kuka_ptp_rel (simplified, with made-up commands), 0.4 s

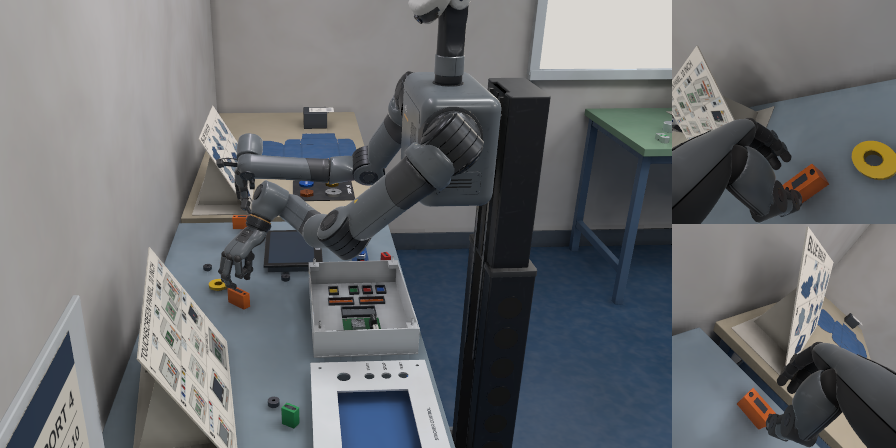R joints 16 28 0 77 -9 -86 80, 555 -525 107, 1 0 -100, 16 -99 0, 38, tips 17 19 123, 26 74 124, 6 74 125, -13 40 66. L joints 47 5 -72 72 14 -101 119, 541 -52 77, 0 1 -100, -69 -72 0, 38, tips 17 -20 124, 26 -74 125, 6 -74 125, -13 -40 67. Torso joints 761. Base. Camera 400 1526 928, -6 -91 -41, -100 6 1

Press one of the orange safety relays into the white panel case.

R: PTP_REL {A1 5.64, A2 -1.95, A3 0.01, A4 -12.04, A5 -2.32, A6 -0.41, A7 9.89}
R: GRIP(38.3)
L: GRIP(38.4)
